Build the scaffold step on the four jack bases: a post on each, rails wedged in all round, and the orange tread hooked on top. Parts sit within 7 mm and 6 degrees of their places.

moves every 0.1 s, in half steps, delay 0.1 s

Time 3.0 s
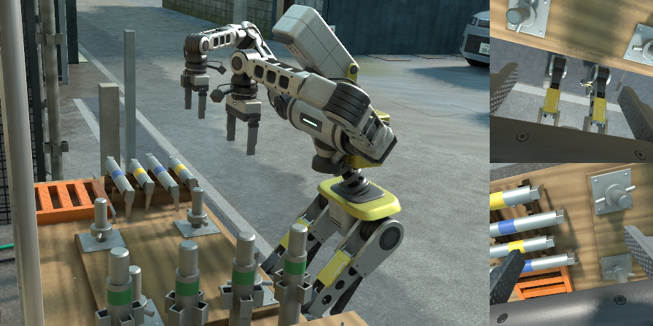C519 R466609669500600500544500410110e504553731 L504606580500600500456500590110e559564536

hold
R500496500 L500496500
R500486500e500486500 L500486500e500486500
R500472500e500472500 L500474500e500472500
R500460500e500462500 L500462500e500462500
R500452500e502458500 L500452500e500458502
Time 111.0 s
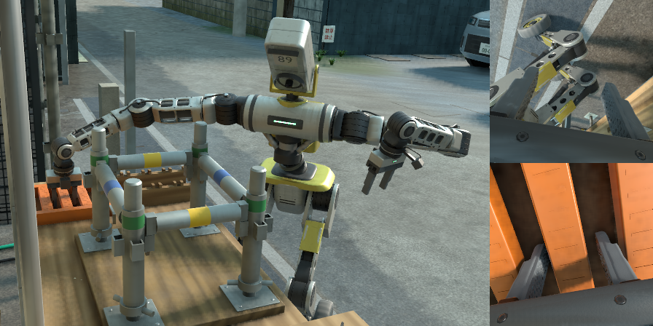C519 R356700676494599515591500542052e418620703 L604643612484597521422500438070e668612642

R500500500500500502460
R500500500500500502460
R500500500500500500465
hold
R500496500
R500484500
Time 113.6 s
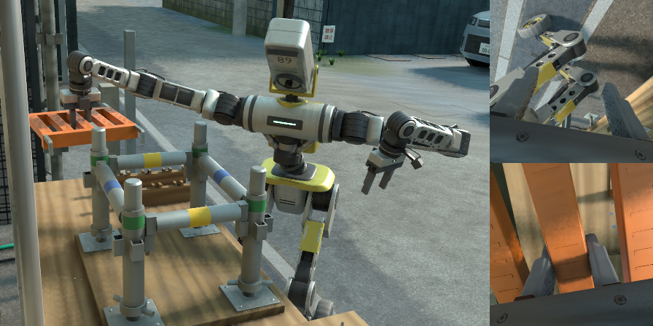C519 R380622653492599514584499555032e420594703 L603643612484597521422500438070e668612642

R550398453499476504500e536418469
R559414445498472502500e536434465
R568438436498466500500e529452462
R573462429500464500500e523470464
R575480429500462502500e519478465
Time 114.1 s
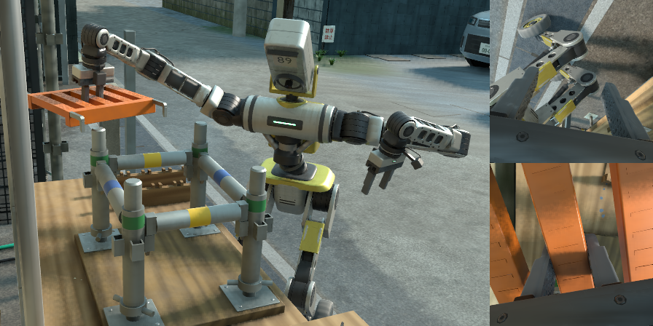C519 R394601639489599511567499574032e427576694 L603643612484597521422500438070e668612642

R577488429500462500500e521482465
R579488429500462500500e523484461
R577488429498464500500e524482456
R577490429498464500500e528482456
R575490431500462500500e532484451
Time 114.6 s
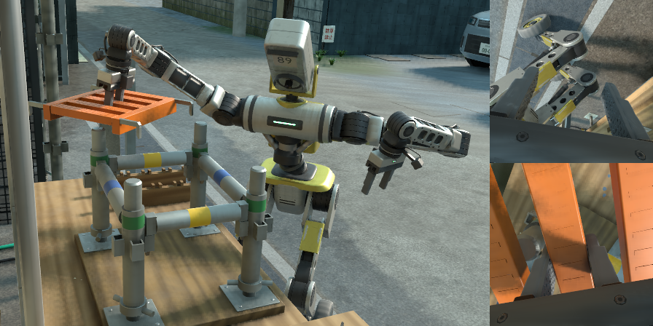C519 R414600620485599507537500593032e432571683 L603643612484597521422500438070e668612642

R575490431500462500500e533486447
R575490429500464500500e539488446
R577492429498464500500e541492444
R577494429498464500500e543496444
R577496431500462500500e549498445
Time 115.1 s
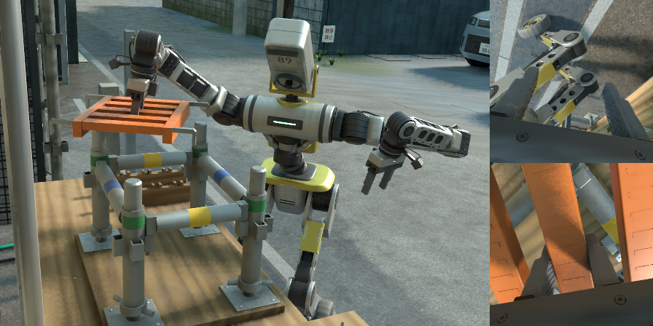C519 R434601600484599501502499600032e441568669 L603643612484597521422500438070e668612642

R577500431500462500500e553502442
R575506431498464500500e551508443
R568522436498468500500e544514452
R556550450500474502500e525524462
R540566466500482502500e505526477
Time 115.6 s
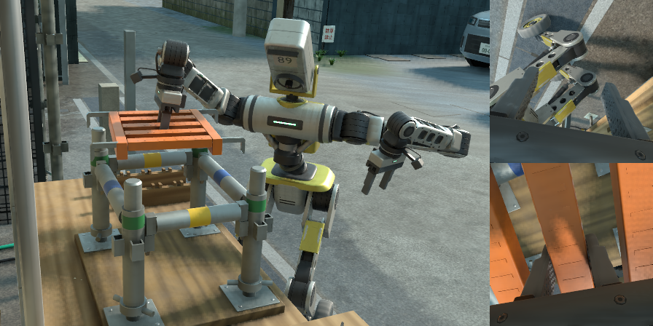C519 R454605581485599495468500595032e453570653 L603643612484597521422500438070e668612642

R522560483500490500500e494520489
R509536495e494512497
R502510500e498504502
R500492502498500500500e500498502
R500486502e501496504
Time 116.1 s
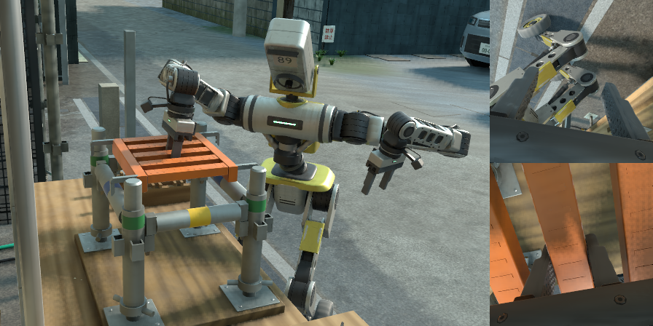C519 R460620576485599494459499591032e453576649 L603643612484597521422500438070e668612642

Re500496502
hold
R501500504
R501518506
R499534506e487508506
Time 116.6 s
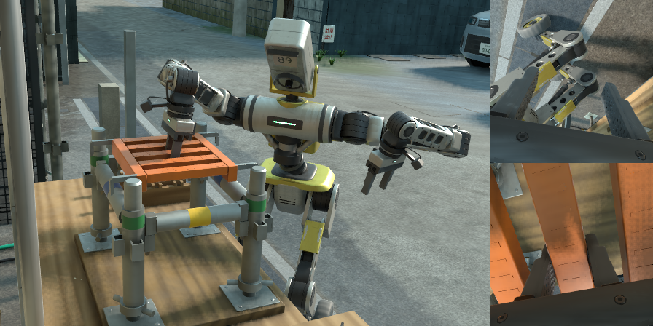C519 R460620576485599493458500591032e453576650 L603643612484597521422500438070e668612642

R501544504e486512504
R502540502e490514499
R502530502e494512499
R502518502e496506501
R502512502e496504501
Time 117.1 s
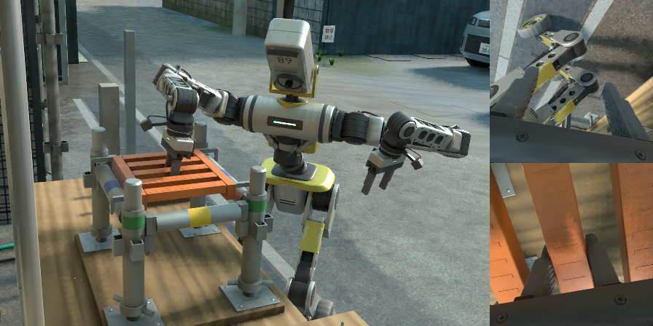C519 R460633576485599494458500591032e449580650 L603643612484597521422500438070e668612642

R502506502e498502500
R500500502
hold
hold
R500506502500500500520
R500504502
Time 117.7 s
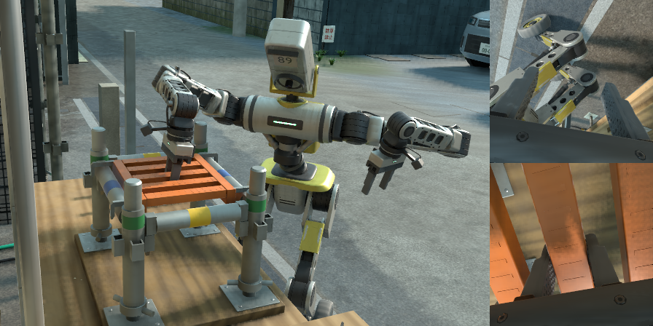C519 R460635576485599493459500591032e448580650 L604643612484597521422500438070e668612642

R500502502
R500494500
R500484500
R502470500
R503442504e515476504
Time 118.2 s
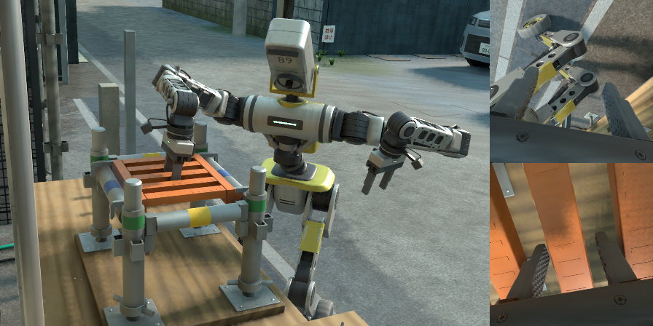C519 R460633576485599493459500591052e448580650 L604643612484597521422500438070e668612642

R503420510e517464510
R508412531e505460524
R513416551e493458539
R515424569e485460551
R519432578e480464557
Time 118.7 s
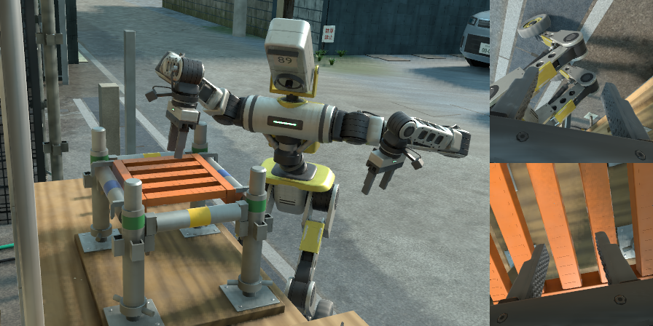C519 R462612584485599493459500591052e450571655 L604643612484597521422500438070e668612642

R519438582e480468557
R519440578e485470553
R517452562e492478542
R512466545
R505484522
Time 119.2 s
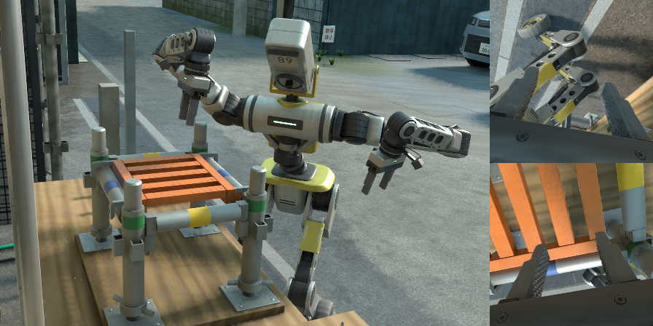C519 R467597604485599493459500591052e446563670 L604643612484597521422500438070e668612642

R501494508
hold
hold
hold
hold
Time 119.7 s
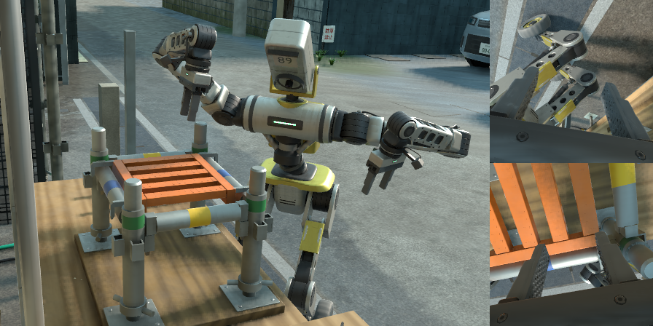C519 R467595606485599493459500591052e445562672 L604643612484597521422500438070e668612642

hold
hold
hold
hold
hold
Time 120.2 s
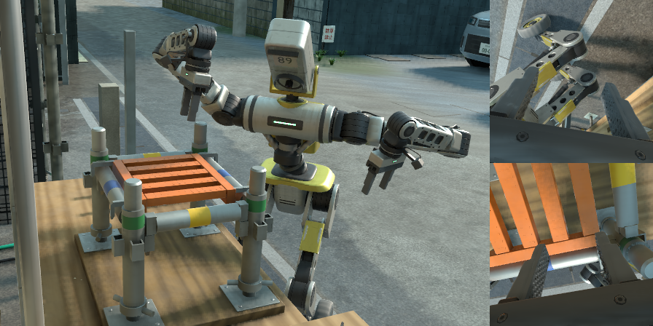C519 R467596605485599493459500591052e445562672 L604643612484597521422500438070e668612642

done
